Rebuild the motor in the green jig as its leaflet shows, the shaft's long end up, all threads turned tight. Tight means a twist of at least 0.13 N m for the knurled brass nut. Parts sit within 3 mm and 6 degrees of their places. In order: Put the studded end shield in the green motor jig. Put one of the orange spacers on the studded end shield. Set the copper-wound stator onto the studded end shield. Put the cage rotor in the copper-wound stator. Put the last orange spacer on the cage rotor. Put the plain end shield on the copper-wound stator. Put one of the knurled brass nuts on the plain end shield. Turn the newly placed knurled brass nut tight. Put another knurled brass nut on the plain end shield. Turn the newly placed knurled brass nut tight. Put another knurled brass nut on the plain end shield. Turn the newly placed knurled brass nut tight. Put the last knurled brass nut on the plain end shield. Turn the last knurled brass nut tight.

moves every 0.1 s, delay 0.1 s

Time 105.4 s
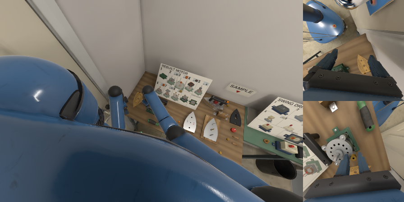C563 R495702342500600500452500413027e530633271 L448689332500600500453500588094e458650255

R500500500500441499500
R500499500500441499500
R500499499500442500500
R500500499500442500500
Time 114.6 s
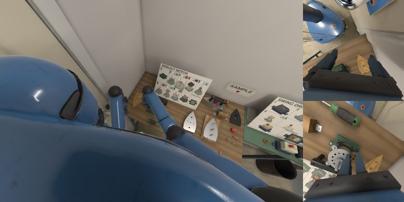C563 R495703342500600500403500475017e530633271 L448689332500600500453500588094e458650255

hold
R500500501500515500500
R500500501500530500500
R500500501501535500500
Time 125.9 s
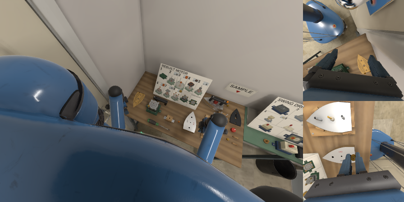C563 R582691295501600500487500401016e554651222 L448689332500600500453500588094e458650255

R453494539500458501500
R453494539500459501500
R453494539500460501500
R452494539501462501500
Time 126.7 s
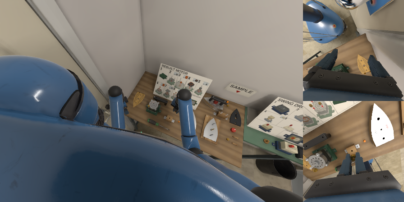C563 R541685328501600499585499448016e551646252 L448689332500600500453500588094e458650255

R453494539501468501500
R453496538500469501500
R456506535500470501500
R462518531501473501500
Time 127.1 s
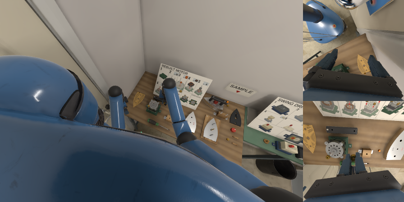C563 R521685345500600499600500492016e542638269 L448689332500600500453500588094e458650255

R477526518501482500500
R492529506
R499524501501498501500
R501515500
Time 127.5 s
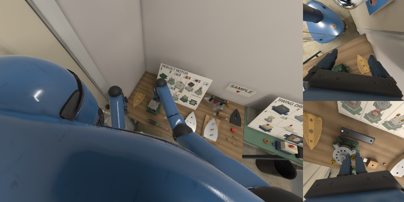C563 R515697349500600500600500509016e539634273 L448689332500600500453500588094e458650255

R501507499
hold
R499500500
hold
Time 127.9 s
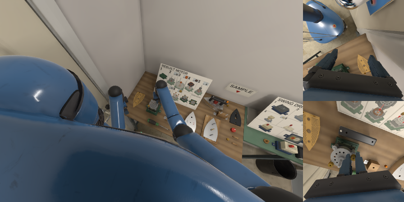C563 R515699349500600500600500509016e539635273 L448689332500600500453500588094e458650255

R500500500
hold
R500500500
R500502500
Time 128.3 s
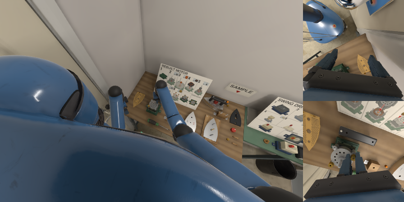C563 R515699349500600500600500509016e539634273 L448689332500600500453500588094e458650255

R499503500
R499503501
R500504500
R501504500
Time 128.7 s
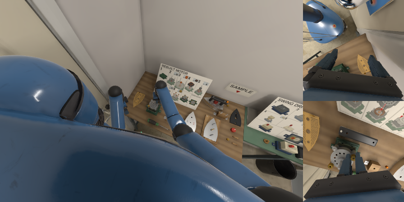C563 R515700349500600500600500509016e539634273 L448689332500600500453500588094e458650255

R500503500
R500502500
hold
hold
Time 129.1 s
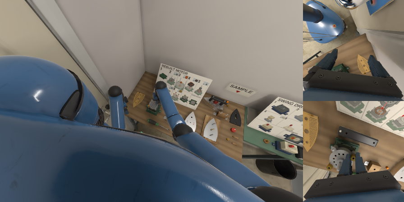C563 R515701350500600500600500509016e539634274 L448689332500600500453500588094e458650255

R500501500500525500504
R499501500500550500500
R499501500500558500500
R499501500500559500500
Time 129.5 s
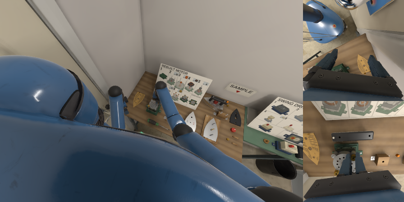C563 R515702350500600500587500451016e539634274 L448689332500600500453500588094e458650255

R499501500500559500500
R499501500500559500500
R499501500500559500500
R499501500500559500500
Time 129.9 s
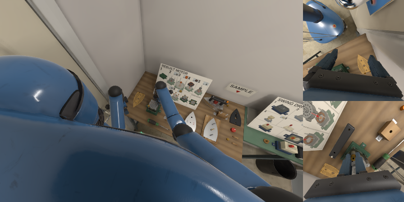C563 R515702350500600500516500401016e539634274 L448689332500600500453500588094e458650255

R499501500500559500500
R499501501500559500500
R499501501500559500500
R499501501501559500500
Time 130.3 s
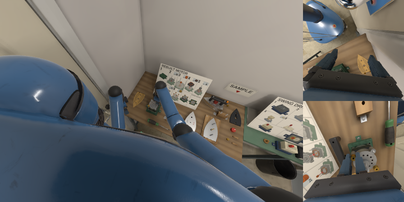C563 R515702350500600500433500426016e538634274 L448689332500600500453500588094e458650255

R499501501501559501500
R499501501500559501500
R499501501500559500500
R500501501500559500500
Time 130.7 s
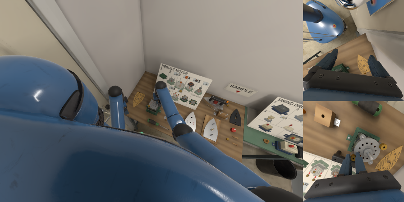C563 R515702350500600500402500517016e539634274 L448689332500600500453500588094e458650255

R500501501501559500500
R500501500501559500500
R499501500500559501500
R499501500500559501500
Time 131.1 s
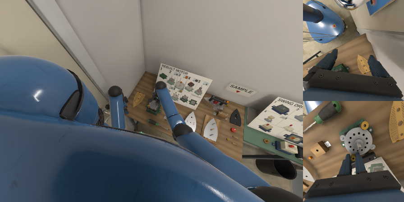C563 R515702350500600500443500582016e539634274 L448689332500600500453500588094e458650255

R500501500501559500500
R500501500500559500500
R499501500500559500500
R499501500501559500508
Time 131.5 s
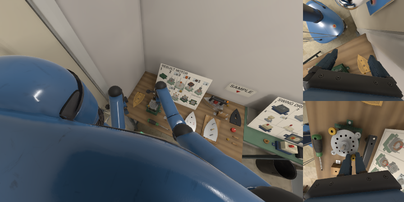C563 R515702350500600500540500592016e539634274 L448689332500600500453500588094e458650255

R499501500501559500500
R499501500500550500511
R499501501500508500500
R499501501500464500500
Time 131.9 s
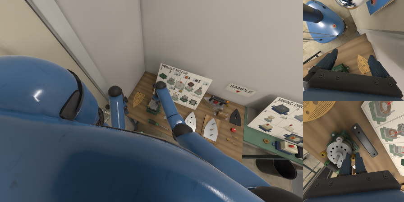C563 R515702350500600500576500565027e539634274 L448689332500600500453500588094e458650255

R500500500500445500500
R500499500500442500500
R501499500500442500500
R500499500500441500500
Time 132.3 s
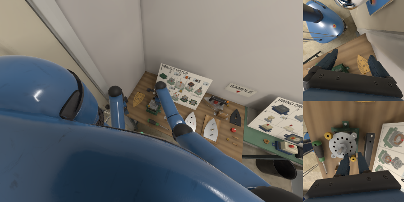C563 R515702350500600500500500600027e539634274 L448689332500600500453500588094e458650255

R500500499500441500500
R500500499500441500500
R500500500500442500500
R500500500500442500500
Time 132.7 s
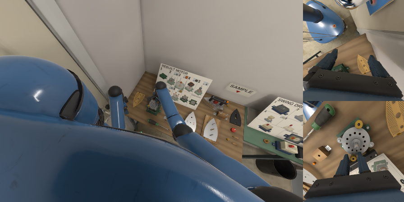C563 R515702350500600501422500562027e539634273 L448689332500600500453500588094e458650255

R500500500500441500500
R500500500500441500500
R500499500500442500500
R500499500500442499500
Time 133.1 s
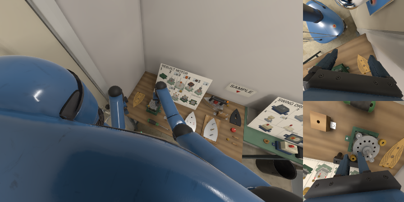C563 R515702350499600500403500478027e539634273 L448689332500600500453500588094e458650255

R500500500500441499500
R500500500500441500500
R500500500500441500500
R500500499500442500500
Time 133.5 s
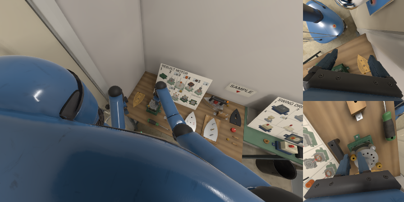C563 R515702350500600500468500405027e539634274 L448689332500600500453500588094e458650255

R500500499500442500500
R500499500500441500500
R500499500500441499500
R500500500500441499500
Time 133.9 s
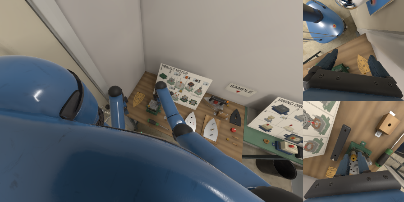C563 R515702350500600500554500416027e539634274 L448689332500600500453500588094e458650255

R500500500500442500500
R500500500500442500492
R500500500500441500500
R500500500500449500482
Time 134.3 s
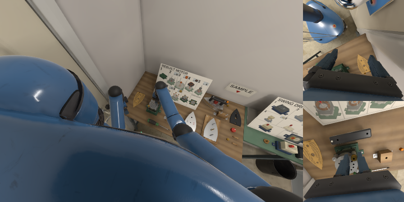C563 R515702350501600500598499479027e539634274 L448689332500600500453500588094e458650255

R500499500500491500500
R500499500500536500500
R499500500500556501500
R499500500500559500500
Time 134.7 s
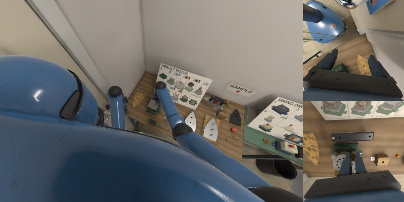C563 R515702350500600500587500451016e539634274 L448689332500600500453500588094e458650255

R499500500500559500500
R499500500501559500504
R499500500500559500500
R499500500500558501500
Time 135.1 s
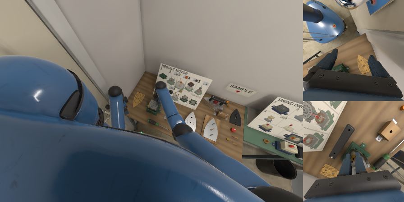C563 R515702350500600500505500400016e539634274 L448689332500600500453500588094e458650255

R499500500501558500500
R499499501500559500500
R499500501500559501500
R499500501501559501500
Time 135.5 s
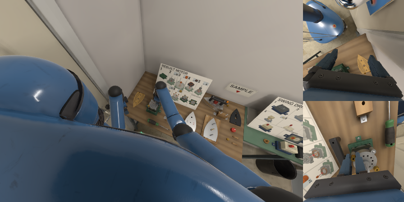C563 R515702349500600500433500426016e539634274 L448689332500600500453500588094e458650255

R499500501501559500500
R499499501500559500500
R499499501500558500500
R499500501501558500500
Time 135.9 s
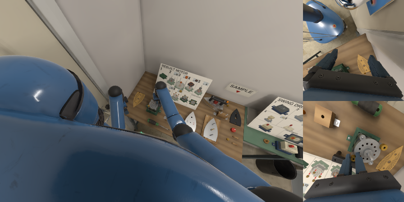C563 R515702349500600500400500507016e539634274 L448689332500600500453500588094e458650255

R499499501501559500500
R500499501500559500500
R500499501500559500500
R500499501501558500500
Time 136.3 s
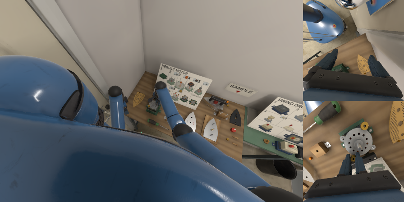C563 R515702349500600500443500582016e539634274 L448689332500600500453500588094e458650255

R500499501501558500500
R500499501501559500500
R500499501501559500500
R500499500500559500511
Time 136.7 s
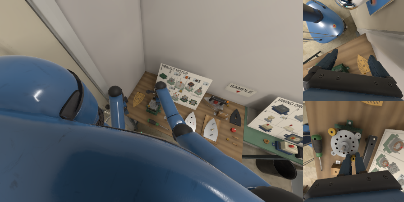C563 R515702350500600500529500596016e539634274 L448689332500600500453500588094e458650255

R500499500500559500500
R500499500501554500500
R500499500501533500500
R500500499500512500500
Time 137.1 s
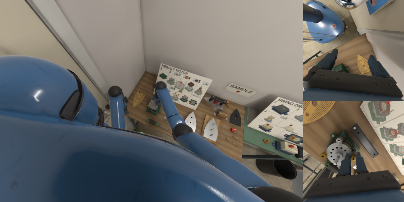C563 R515702350500600501586500551027e539634273 L448689332500600500453500588094e458650255

hold
R500500500
hold
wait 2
R500500500500475500500
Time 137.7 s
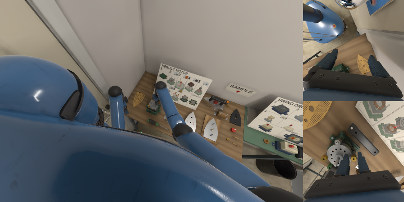C563 R515702350500600500587500550027e539634274 L448689332500600500453500588094e458650255

R500500500500450500500
R500499500500442500500
R500499499500441500500
R500500499500441500500
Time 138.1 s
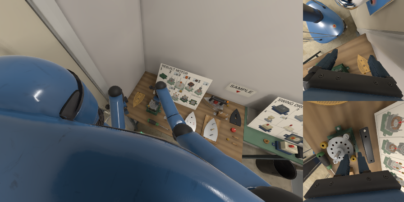C563 R515702350500600500533500594027e539634274 L448689332500600500453500588094e458650255

R500500500500442500500
R500500500500442500500
R500500500500441500500
R500500500500441500500
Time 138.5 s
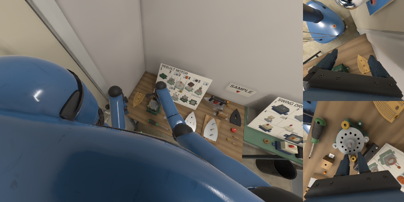C563 R515702350500600500447500585027e539634274 L448689332500600500453500588094e458650255

R500500500500442500500
R500499500500442500500
R500499500500441500500
R500500500500441500500
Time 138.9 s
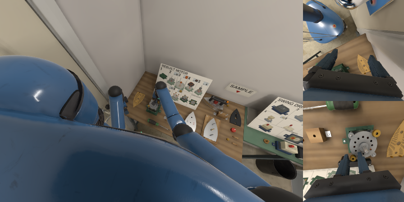C563 R515702350500600500401500511027e539634274 L448689332500600500453500588094e458650255

R500500500500442500500
R500499500500442500500
R500500499500441500500
R500500499501441500500
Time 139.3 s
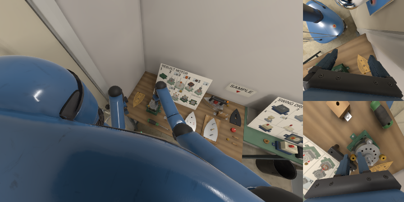C563 R515702350500600500430499429027e539634274 L448689332500600500453500588094e458650255

R500500500501442500500
R500500500500442499500
R500499500500441499500
R500499500500441500500
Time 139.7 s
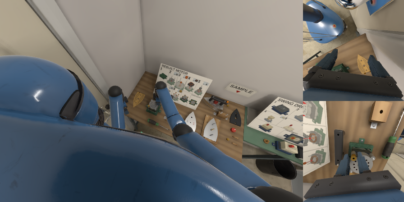C563 R515702350500600500511500401027e539634274 L448689332500600500453500588094e458650255

R501500500500441500500
R501500500500441500500
R500500500500441500492
R500500500500442500500
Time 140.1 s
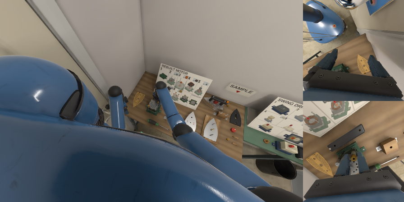C563 R515702350500600500585500448027e539634274 L448689332500600500453500588094e458650255

R500500500500450500482
R500499500500491500500
R499499500500536500500
R499499500500555500500
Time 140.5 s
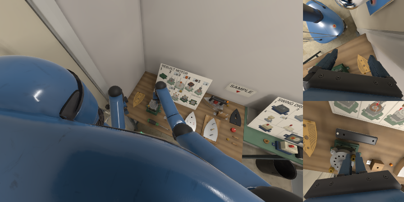C563 R515702350500600500598500482016e539634274 L448689332500600500453500588094e458650255

R499499500500558500500
R499499500500559500504
R499499500500559500500
R499499500500559500500
